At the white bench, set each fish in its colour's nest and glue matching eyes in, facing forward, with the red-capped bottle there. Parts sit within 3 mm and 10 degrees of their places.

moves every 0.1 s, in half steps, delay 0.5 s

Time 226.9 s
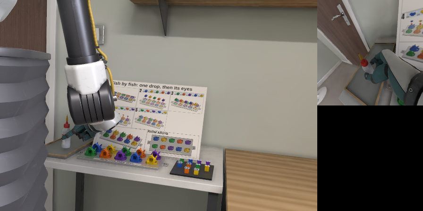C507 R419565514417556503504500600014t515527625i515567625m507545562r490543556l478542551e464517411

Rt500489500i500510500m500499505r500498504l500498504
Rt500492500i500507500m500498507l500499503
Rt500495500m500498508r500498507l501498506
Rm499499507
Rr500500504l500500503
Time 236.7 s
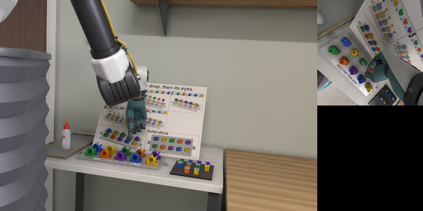C507 R477560507506585448489553584005t515532624i516561625m507544571r490540563l479539557e475508433

R446496505517440516500
R448498504519442517500
R451500503520442515500
R454504500520446515500
R463512500519454512500
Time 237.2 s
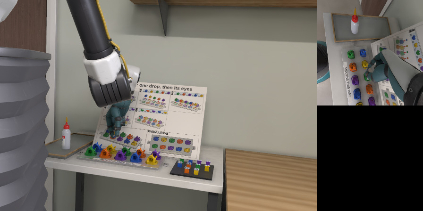C507 R462560510516591462440540569005t515532624i516561625m507544571r490540563l479539557e469510434

R475522498516464509500
R486522498509478504500
R494518499504490502500
R498510499
hold
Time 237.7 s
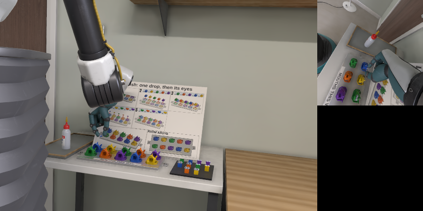C507 R449560512517598487408520534005t515532624i516561625m507544571r490540563l479539557e465510434

hold
hold
hold
hold
hold
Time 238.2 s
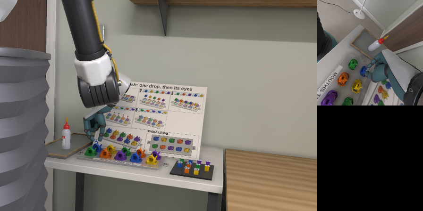C507 R446566513514599497403515518005t515532624i516561625m507544571r490540563l479539557e463511434

R499496497
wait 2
R498496499
hold
R500496500497500501500
R501500503488502503500
R501502507475504507500
R500504511466504507500
R500504511466504507500
R498504506478502506500
R498502499
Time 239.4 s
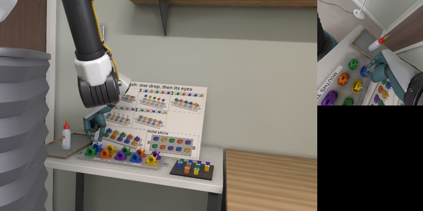C507 R446566513514599496403514518005t515532624i516561625m507544571r490540563l479539557e463511435

R498500495
R500500496
hold
R497498501
R497498501504500502500
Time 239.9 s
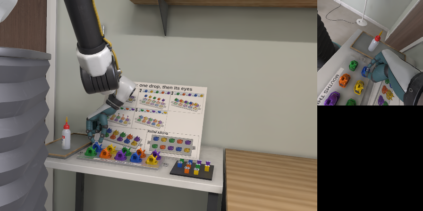C507 R446567514508596473402513518005t515532624i516561625m507544571r490540563l479539557e460503449

R498498499507500503500
R501498494515500506500
R501496492520500509500
R502498490524500510500
R502498490524500510500
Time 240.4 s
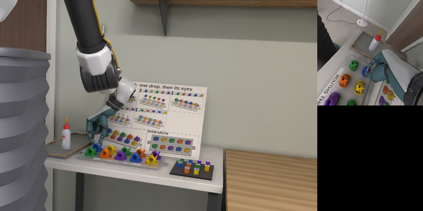C507 R446568514507596472402513518005t515532624i516561625m507544571r490540563l479539557e460503449

R499498491517500507500
hold
hold
hold
R498498499
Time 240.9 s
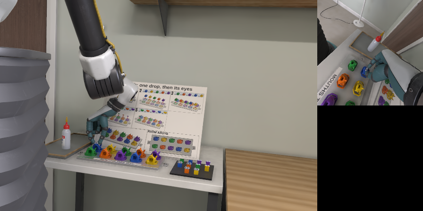C507 R446568514503599483402506518003t515534624i516559624m507544571r490540563l479539557e465507442

R499496497
R499492497
R499490497
R497488497503500493500
R495488496504500484500t500503500i500499501m499500504r500500503l500500503
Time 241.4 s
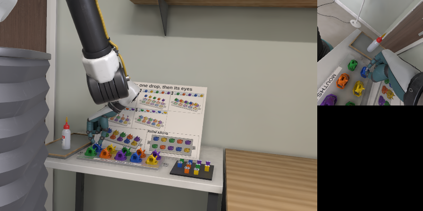C507 R446568513499600493402500519003t515534624i516559624m507544571r490540563l479539557e468508438

R492488494507498479500
R493488497507498479500t500503501i500498501
R495490496505500487500t500503500i500496500m500500501
R499494497502500494500t500504500i500495500
Rt500505500i501495500
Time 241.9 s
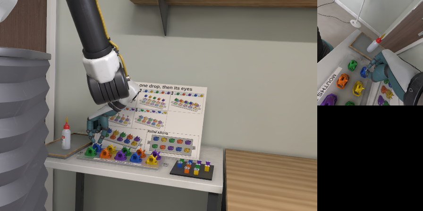C507 R447567513500600493402502519002t515534624i516559624m507544571r490540563l479539557e468509437

Rt500504500i501495500
Rt500502499m500500499
R498494499t500503499i500495499m500500498r500500499l500500498
R496488498500502500500t500504499m500500497r500500498
R496480498498510504500t500502499i500497499
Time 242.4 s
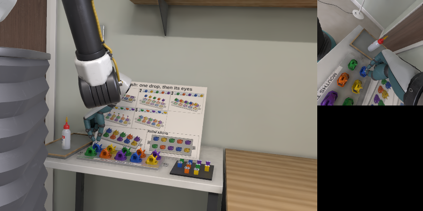C507 R446565513513599497403513519000t515539624i516556626m506544574r490540566l479539560e464511434

R494474499499520508500t500493501i499508501m501500500r499500500
R488476503498534514500t500481500i498522501m500500502r500500502l500500501
R481482505496546520500t500477500i498526500r500500502l500500502
R479488504492552525500i499518499
R477490503490554528500m500500501
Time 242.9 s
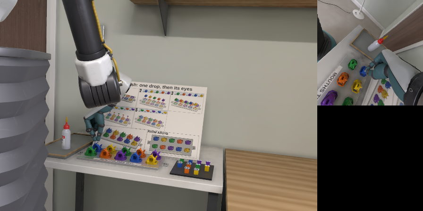C507 R446565513513599497403514518000t515540624i516552626m506544573r490540565l479539559e464511434

R475490502489554532500
R476492501488552534500
R476492501485550535500
R477492499485550535500
R477492499484548537500
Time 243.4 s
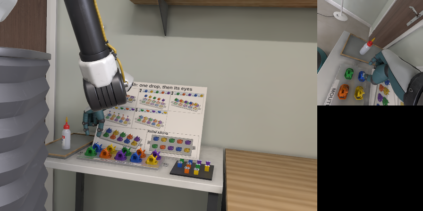C507 R442560514498600492412502548025t515520625i515575626m506544574r490540566l479539559e468512429

R477494499484546539500
R478494500481544540500
R479494498480542542500
R480492496480542542500
R483494495480540542500
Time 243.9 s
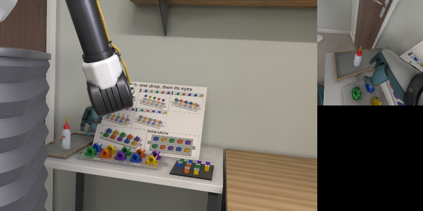C507 R436559514468594488440490580029t515516624i515577626m506544574r490540566l479539560e472513421

R484494496483532536500
R488496497489522526500
R492496499493514517500
hold
hold
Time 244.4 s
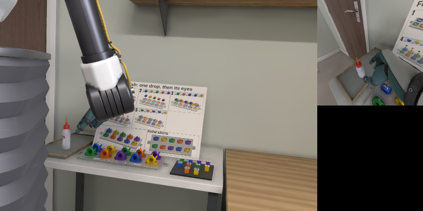C507 R429557514431572495484491598029t515516624i515577626m506544574r490540566l479539560e473515413

hold
hold
R492504499
R487512499
R481524498
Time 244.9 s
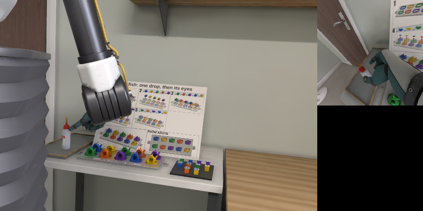C507 R426556514417556503503500600029t515516624i515577626m506544574r490540566l479539560e473515409

R476532501
R471534501
R474532500
R481524498
R487514499
hold
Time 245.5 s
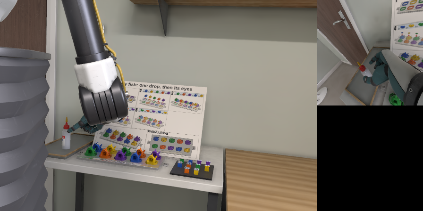C507 R424558514417556503503500600029t515516624i515577626m506544574r490540566l479539560e470516409

R496500500
hold
R498498499t500506500i500494500
hold
Rt500506500i500494500
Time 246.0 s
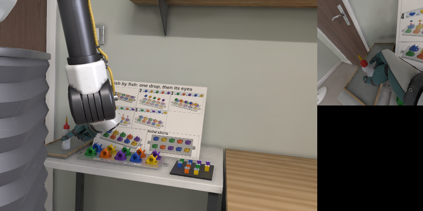C507 R419566514417556503503500600029t515516624i515577626m506544574r490540566l479539560e464517411

Rt500505500i500493500
Rt500504500i500493500
Rt500504500i500493500
Rt500505500i500493500
Rt501504499i501495499
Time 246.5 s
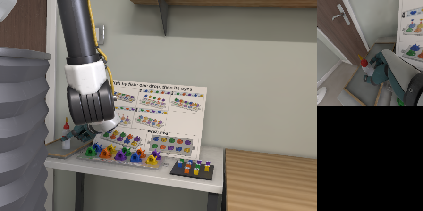C507 R419566514417556503503500600023t515520625i515573626m506544574r490540566l479539560e464517411

Rt501508498i502491497m500500497r500500498l500500498
Rt501510497i502490496r500500497l501500497
Rt500512497i501489497m500500497
Rm500500497r500500497l501501497
Rt501511498m500500497r500500497
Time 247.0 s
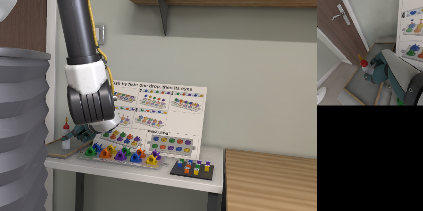C507 R419566514417556503503500600015t515525625i515566626m506544574r490540566l479539560e464517411

Rm500500497l500500498
Rm500500497r500500497l500500498
R498496499
R498488499m500500497r500501497l500501498
R500478500502500496500
